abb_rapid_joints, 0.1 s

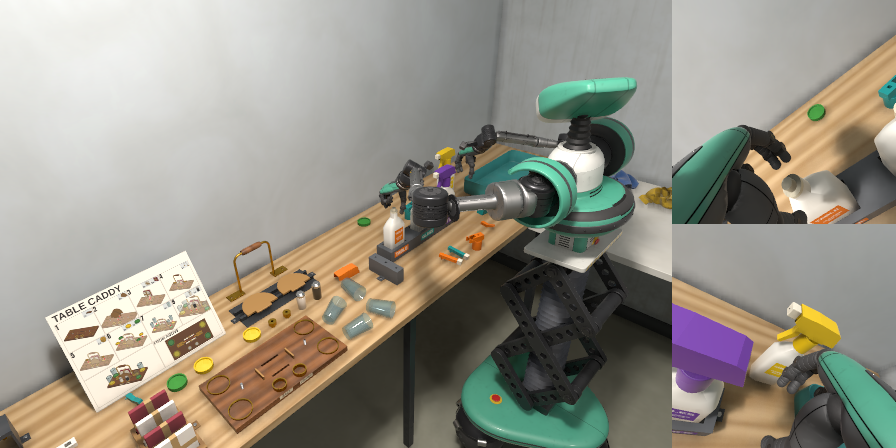R joints 56 49 -54 114 35 -92 69, 516 -201 202, 0 0 -100, 94 -33 0, 55, tips 14 11 124, 23 82 126, 6 82 125, -10 40 66, -21 39 60. L joints 99 61 -102 110 58 -58 60, 539 216 210, 2 -2 -100, -100 1 -2, 55, tips 15 -12 124, 24 -82 125, 7 -82 125, -10 -41 64, -22 -40 57. Torso joints 317. Base. Camera -483 1370 1100, 65 -55 -52, -68 -73 -7
T_ROB_R: MoveAbsJ [55.8,48.7,-53.8,113.6,34.7,-92.2,68.7], vmax, fine, tool0;
T_ROB_R: g_MoveTo 55.5;
T_ROB_R: Set_thumb [14.5,11.1,124.3];
T_ROB_R: Set_index [23.5,81.6,125.6];
T_ROB_R: Set_middle [6.5,81.5,125.2];
T_ROB_R: Set_ring [-10.3,40.1,66.1];
T_ROB_R: Set_little [-21.2,39.4,59.6];
T_ROB_L: MoveAbsJ [98.5,60.6,-102.2,109.7,57.8,-57.9,59.9], vmax, fine, tool0;
T_ROB_L: g_MoveTo 54.6;
T_ROB_L: Set_thumb [14.8,-12.1,124.4];
T_ROB_L: Set_index [23.9,-81.8,124.9];
T_ROB_L: Set_middle [6.6,-81.8,124.9];
T_ROB_L: Set_ring [-10.0,-41.2,63.6];
T_ROB_L: Set_little [-22.0,-39.5,57.2];
Set_torso [316.8];
Set_base [0.0,0.0,0.0];

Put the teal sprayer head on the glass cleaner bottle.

T_ROB_R: g_MoveTo 55.9;
T_ROB_R: Set_thumb [14.5,11.2,124.3];
T_ROB_R: Set_index [23.5,81.7,125.6];
T_ROB_R: Set_middle [6.4,81.6,125.1];
T_ROB_R: Set_ring [-10.4,40.2,66.2];
T_ROB_R: Set_little [-20.9,39.3,59.6];
T_ROB_L: g_MoveTo 55.0;
T_ROB_L: Set_thumb [14.9,-11.7,124.4];
T_ROB_L: Set_index [23.9,-82.1,124.9];
T_ROB_L: Set_middle [6.5,-81.3,124.8];
T_ROB_L: Set_ring [-10.0,-41.3,65.6];
T_ROB_L: Set_little [-21.6,-39.3,58.2];
Set_base [0.1,0.2,0.0];
